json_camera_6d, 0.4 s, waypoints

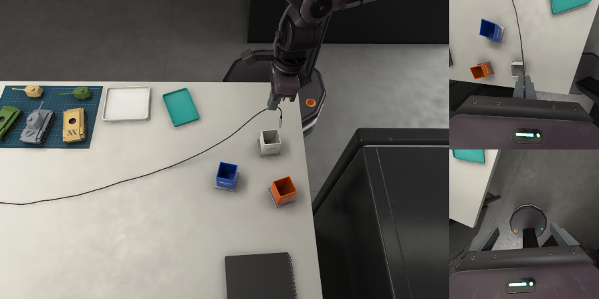R -42 -510 955, 0 49 87, -57 -72 40, 110. L 115 -109 839, -13 54 83, -2 -84 54, 2. Camera 845, 0 -49 -87
{"right": {"position": [-0.042, -0.510, 0.955], "rotation": [-0.822, 0.497, -0.276, -0.569, -0.718, 0.401], "gripper": 0.110}, "left": {"position": [0.115, -0.109, 0.839], "rotation": [-0.992, -0.049, -0.118, -0.023, -0.840, 0.541], "gripper": 0.002}}

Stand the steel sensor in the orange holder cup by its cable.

{"right": {"position": [-0.043, -0.510, 0.955], "rotation": [-0.822, 0.497, -0.277, -0.569, -0.717, 0.402], "gripper": 0.110}, "left": {"position": [0.117, 0.008, 0.763], "rotation": [-0.915, -0.350, 0.199, 0.400, -0.735, 0.548], "gripper": 0.000}}
